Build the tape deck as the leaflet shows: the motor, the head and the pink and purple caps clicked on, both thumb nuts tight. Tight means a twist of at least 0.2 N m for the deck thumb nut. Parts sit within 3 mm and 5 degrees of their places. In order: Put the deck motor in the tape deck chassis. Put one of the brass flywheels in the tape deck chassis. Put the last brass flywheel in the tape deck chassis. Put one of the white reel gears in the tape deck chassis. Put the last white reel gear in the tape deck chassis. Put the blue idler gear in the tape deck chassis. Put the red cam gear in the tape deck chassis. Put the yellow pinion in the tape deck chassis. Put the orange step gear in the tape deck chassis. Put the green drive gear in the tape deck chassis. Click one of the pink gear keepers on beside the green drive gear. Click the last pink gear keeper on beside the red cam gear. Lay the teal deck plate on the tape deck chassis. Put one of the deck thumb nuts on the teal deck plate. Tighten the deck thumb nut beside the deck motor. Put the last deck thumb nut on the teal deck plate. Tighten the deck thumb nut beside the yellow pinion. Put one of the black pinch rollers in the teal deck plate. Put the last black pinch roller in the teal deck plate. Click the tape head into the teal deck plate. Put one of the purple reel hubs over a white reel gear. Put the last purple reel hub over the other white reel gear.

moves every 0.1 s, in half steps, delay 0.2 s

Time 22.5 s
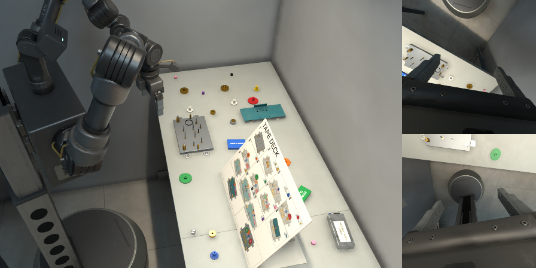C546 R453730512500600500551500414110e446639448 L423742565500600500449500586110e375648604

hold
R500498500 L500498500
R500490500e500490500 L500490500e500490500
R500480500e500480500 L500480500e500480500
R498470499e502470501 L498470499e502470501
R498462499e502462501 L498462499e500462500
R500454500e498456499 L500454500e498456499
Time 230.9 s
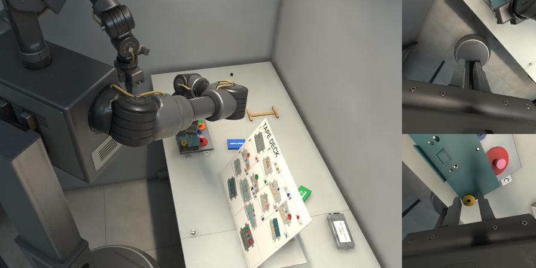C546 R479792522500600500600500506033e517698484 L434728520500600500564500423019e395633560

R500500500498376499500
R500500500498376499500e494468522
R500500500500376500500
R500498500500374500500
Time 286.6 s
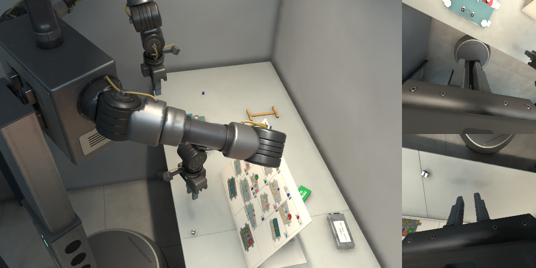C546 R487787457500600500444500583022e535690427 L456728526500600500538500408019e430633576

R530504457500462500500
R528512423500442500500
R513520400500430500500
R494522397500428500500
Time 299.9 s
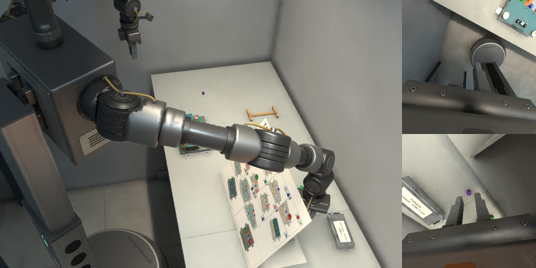C546 R584796437500600500403500526024e536688421 L429728580500600500538500408019e382634610

R501532503
R499518502
R500508500
hold
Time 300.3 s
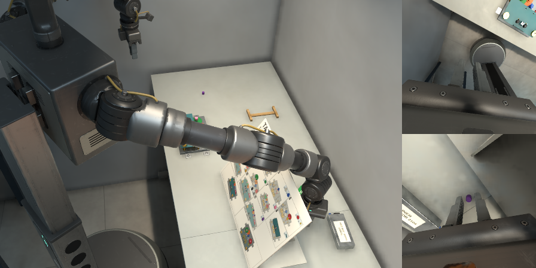C546 R584802438500600500403500525024e534694426 L429728580500600500538500408019e382634610

hold
R500500500500500500476
hold
hold
hold
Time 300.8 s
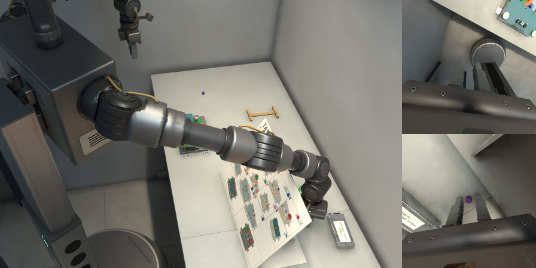C546 R584803438500600500403500526024e534695427 L429728580500600500539500408019e382634610

hold
hold
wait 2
R500472500 L517500484
R502442501500498500500 L534500465
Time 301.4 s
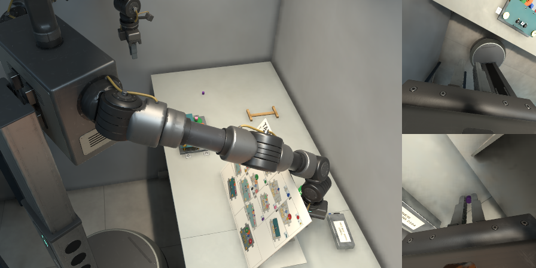C546 R584803438500600500403500525011e534695427 L429728580500600500539500408019e382634610

R509410504500496500500 L555498445
R516392512500492500500 L571498430
R525382521499486502500 L582498422e602494449
R529384527499482502500 L580500421e598496443
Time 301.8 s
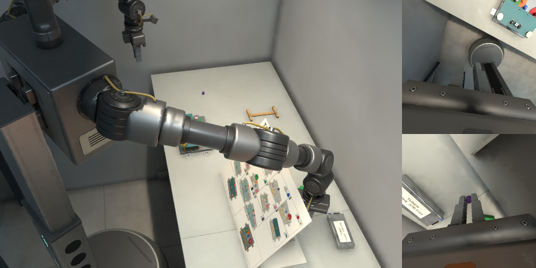C546 R585792439500600500403500524011e537685421 L435728574500600500539500408019e390634607

R517378526499480502500 L583502420e595498437
R494378517500482500500 L579502423
R469378505500486500500 L570498429
R450384494500490500500 L556496438
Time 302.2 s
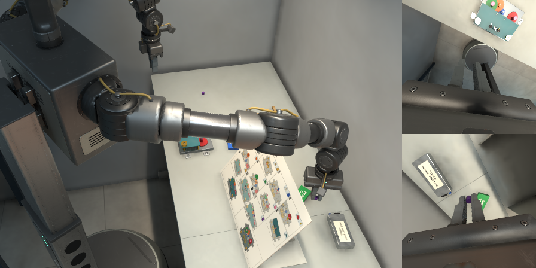C546 R590768443500600500401500512011e539669420 L453728558499600500539500408019e411634595

R437390488499492502500 L538498458
R430392489499492502500 L523500475
R417408487e473452427 L510500494
R403432480e468462423
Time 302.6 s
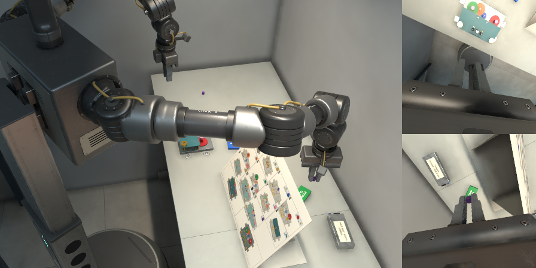C546 R579740443501600500400501503011e536650402 L466727544499600500539500408019e425635583

R390474470499504502500e466490417
R386514461499508502500 L498500499
R392548457501512503500
R401566461501514503500
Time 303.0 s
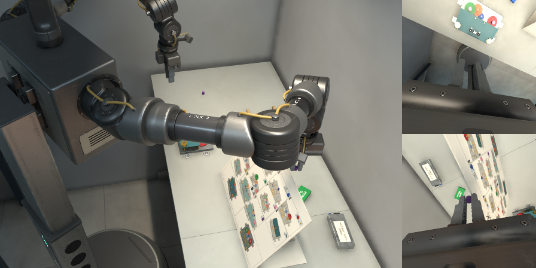C546 R562729439501600500400501502011e530646389 L466728544500600500539500408019e425635582

R405576463501514503500
R404578465499514502500
R404576465500514500500
R405576463500514500500
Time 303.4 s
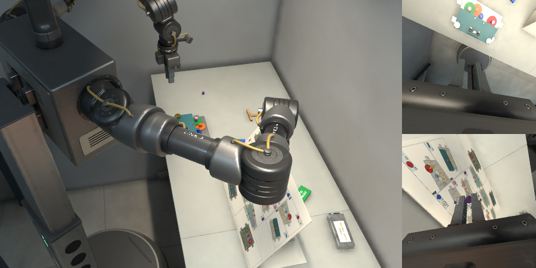C546 R540741430501600500401501511011e524655376 L467728543500600500538500408019e425635582

R414568466502514501500
R428558470501512503500
R450540478e484520483
R470524488500504500500
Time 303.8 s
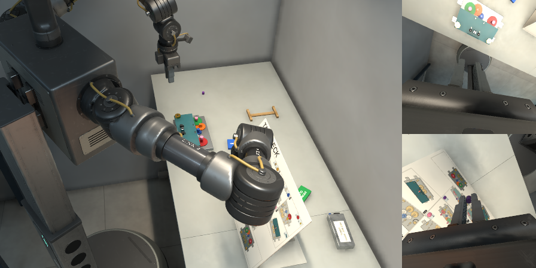C546 R519758422500600500403500523011e519664368 L466728544500600500539500408019e425635582

R485510495
hold
hold
hold
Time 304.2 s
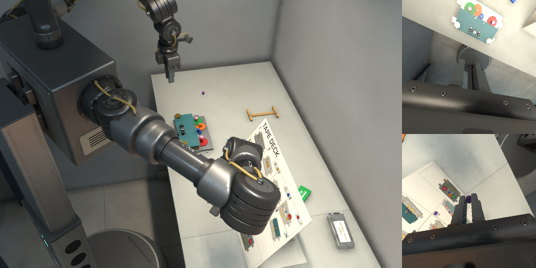C546 R513763420500600500403500525011e518666366 L466728544500600500538500408019e425635582

hold
B500500505
B500500513
R499500502 B500500524
L498500504 B500500534
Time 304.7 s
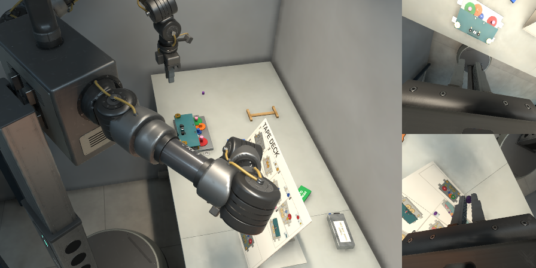C546 R514763420500600500403500525011e518665367 L466728544500600500539500408019e425635582

R500500504 B500500543
B500500551
L496500503 B500500558
R499498502 B500500566
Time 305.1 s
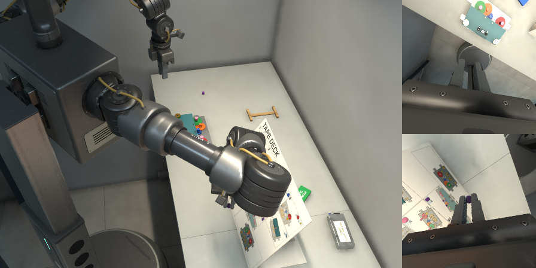C546 R518763435500600500401500514011e530665385 L457728552500600500549500413019e409635586

B500500571
B500500576
B500500579
B500500582
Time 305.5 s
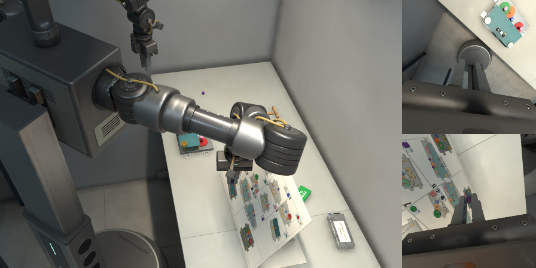C546 R521763457500600500400500497011e540665407 L440728562500600500563500422019e390635588

B500500583
R498500499 L498500499 B500500584
B500500582
B500500580
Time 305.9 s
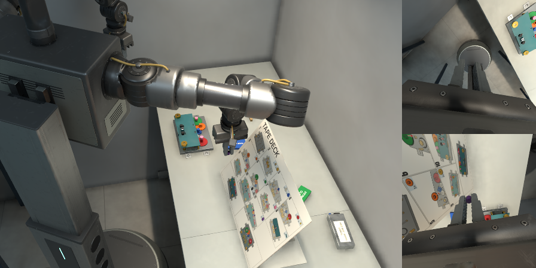C546 R517763493500600500405500470011e550665455 L412728573500600500581500442019e353635583

B500500576
B500500571
B500500566
B500500559
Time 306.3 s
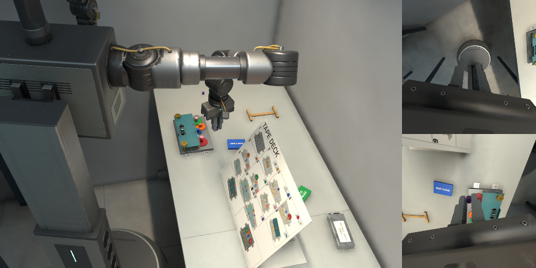C546 R507763522500600500414500449011e547665492 L386728576500600500592500462019e326635572

B500500551
R501500498 B500500542
L503498499 B500500534
B500500524
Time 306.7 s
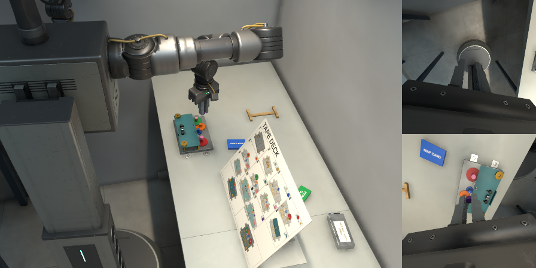C546 R495763541500600500424500435011e541665516 L367728574500600500598500478019e310635561

B500500515
R504500497 L504500500
hold
hold
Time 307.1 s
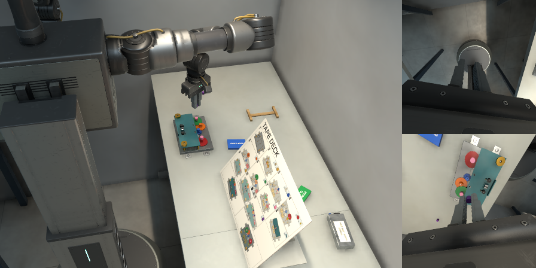C546 R490763547500600500428500431011e538665523 L360728572500600500599500484019e306635557

hold
hold
hold
R496520503
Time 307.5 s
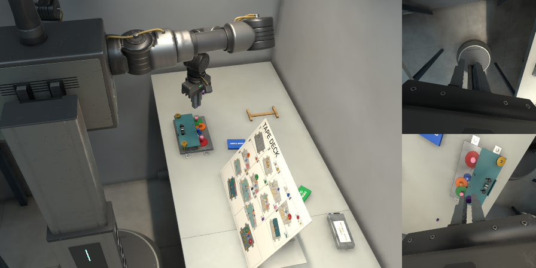C546 R491763547500600500428500431011e538666523 L361728572500600500599500484019e306635557

R495544506500498500500
R493570510500496500500e484524537
R489582514e479536543
R488582512500496500500e478542541
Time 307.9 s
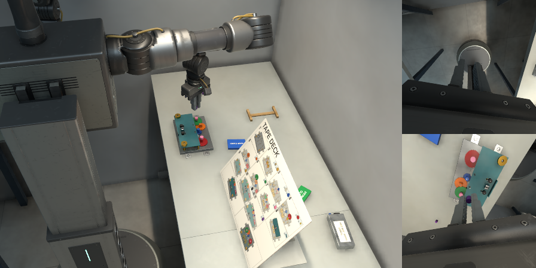C546 R490769548500600500428500430011e536668528 L361727572500600500599500484019e306635557

R489568510
R493550505
R496528503502498501500
R497512501
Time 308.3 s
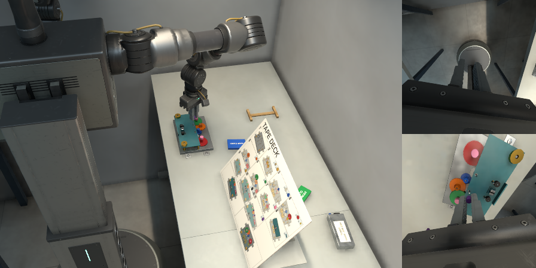C546 R488785550501600500430500429011e532675536 L361728572500600500599500484019e306635557

hold
hold
hold
hold
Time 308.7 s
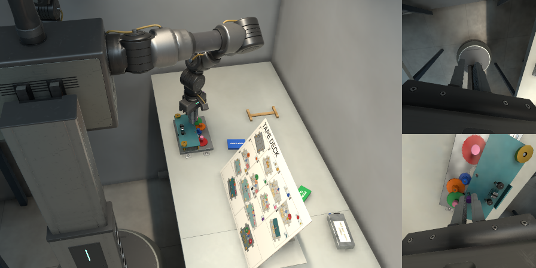C546 R487788551500600500431500428011e531676537 L361728572500600500599500484019e306635557

R501502498
R501506498
R501510498
R501512498
R500512500
R500510500
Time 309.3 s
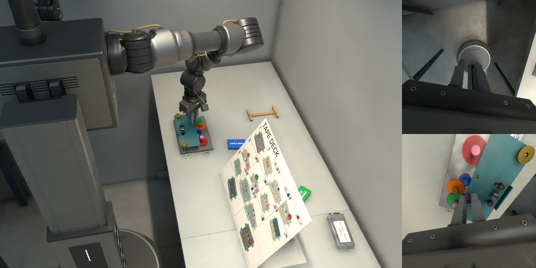C546 R487789551500600500431500428011e531677537 L361728572500600500599500484019e306635557

R498508499
R500506500
R501504498
hold
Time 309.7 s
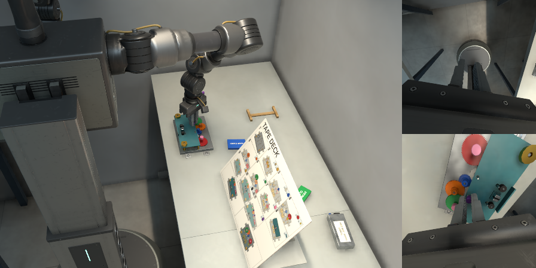C546 R487791551500600500431500428011e531678537 L361728572500600500599500484019e306635557

hold
R501508498
R501516498
R501516498
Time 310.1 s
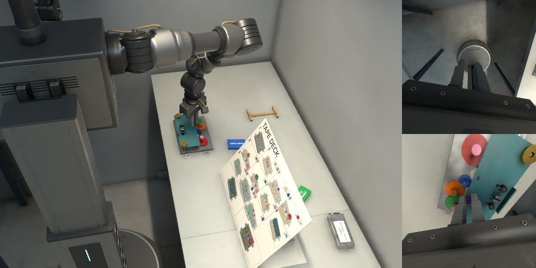C546 R487792551500600500431500428011e530678538 L361728572500600500599500484019e306635557

R501518498
R501522498
R501526498
hold
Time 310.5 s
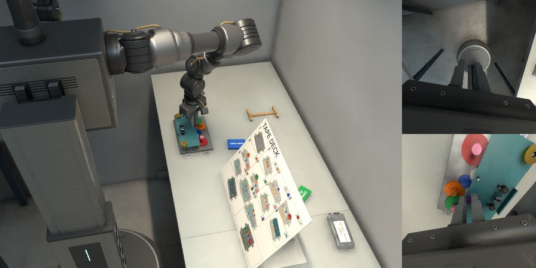C546 R487793551501600501431501428011e530679538 L360727572500600500599500484019e306635557

hold
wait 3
R501514498
R501506498
R501500498
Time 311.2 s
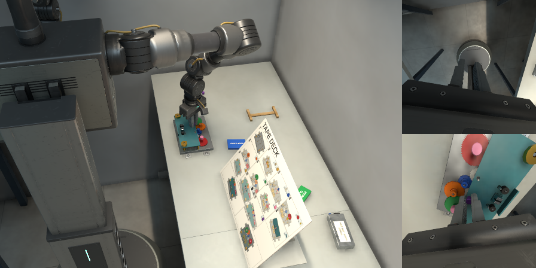C546 R487793551501600501431501428011e530679538 L360728572500600500599500484019e306635557

R501494498
hold
hold
hold
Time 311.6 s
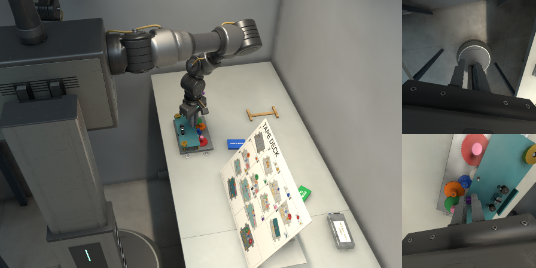C546 R487793551500600500431500428011e530679538 L361728572500600500599500484019e306635557

hold
R501496498
R501498498500500500510
R501500498500500500508
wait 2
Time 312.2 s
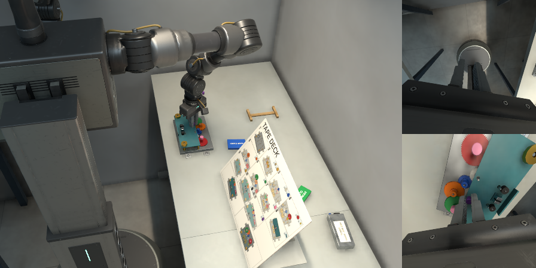C546 R487793551500600500431500428021e530679538 L361728572500600500599500484019e306635557

hold
hold
hold
hold
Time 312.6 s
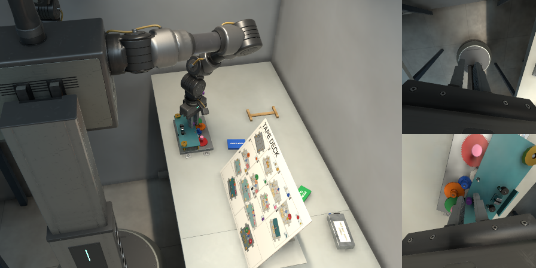C546 R488793551500600500431500428019e530679538 L361728572500600500599500484019e306635557

R497500501
hold
hold
hold
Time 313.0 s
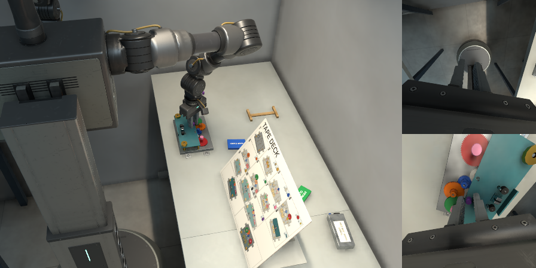C546 R487793551500600500431500428019e530679538 L361728572500600500599500484019e306635557

R500478500
R502456505500500500505
R509450531500502500500
R517458561
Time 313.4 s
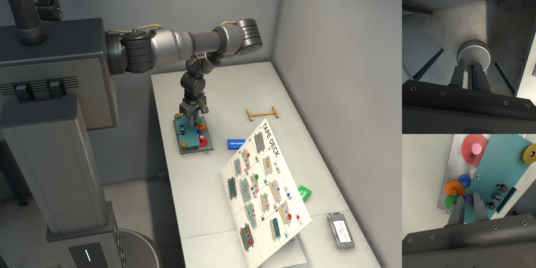C546 R487789551500600500431500428019e531677537 L361728572500600500599500484019e306635557

R524482589
R528504600498502499500e475498543
R525514592e474498545
R521510577
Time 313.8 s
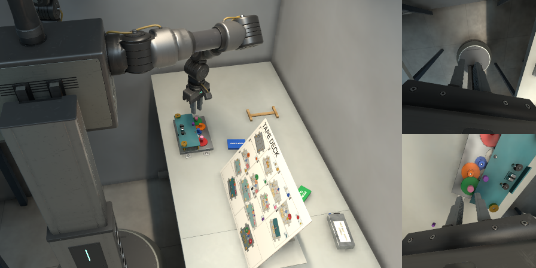C546 R492785567500600500430500429024e529674540 L361728572500600500599500484019e306635557

R513506551
R509504528
R504502511
hold
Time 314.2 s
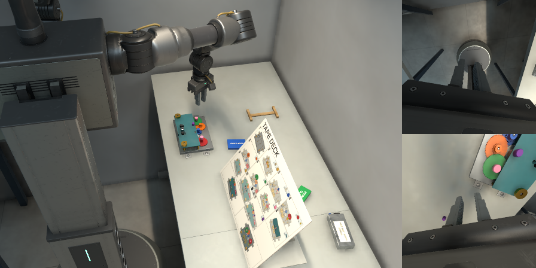C546 R495786579500600499429499429024e526675546 L361728572500600500599500484019e306635557

hold
B500500501
R500500500500502500500 B500500507
B500500516
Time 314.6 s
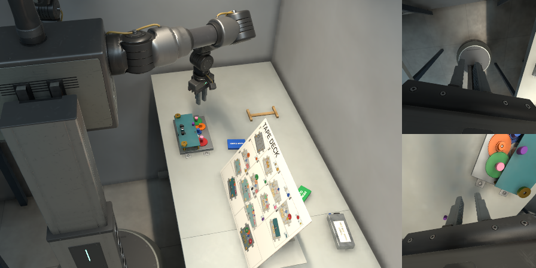C546 R496787580500600500429500429024e525675546 L361728572500600500599500484019e306635557

B500500518
hold
hold
hold
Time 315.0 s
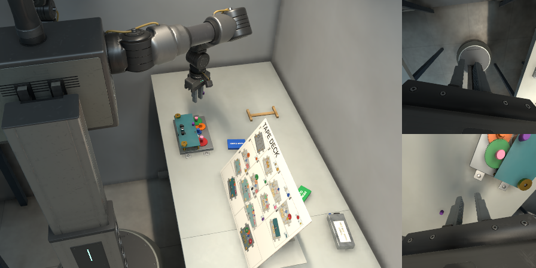C546 R491787584500600500431500427024e522675551 L356728571500600500599500488019e303635554

hold
hold
hold
hold
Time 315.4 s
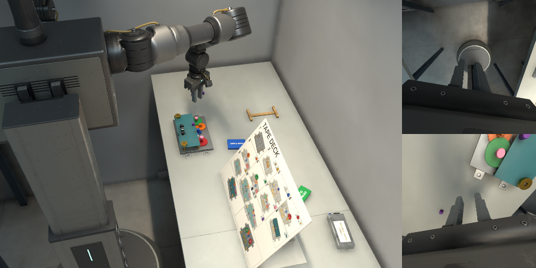C546 R491787584500600500431500427024e522675552 L357728571500600500599500488019e302635554

R504504524
R512510550
R519516580500502500500
R524518598
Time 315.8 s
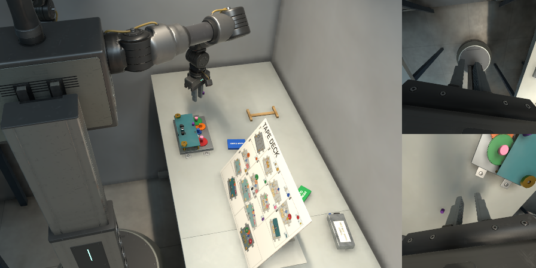C546 R492787587500600500431500427024e521675552 L356728571500600500599500488019e303635554

R523516600500502500500
R518514586
R513510562
R508506535503502499500
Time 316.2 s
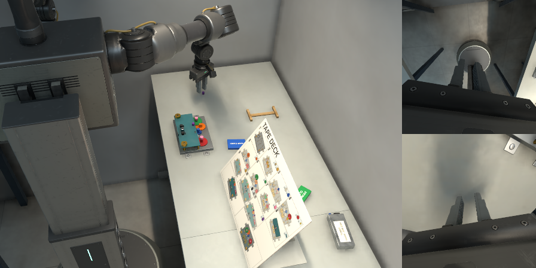C546 R497791608500600499430499428024e509680564 L357728571500600500599500488019e303635554

R506502516
hold
hold
hold
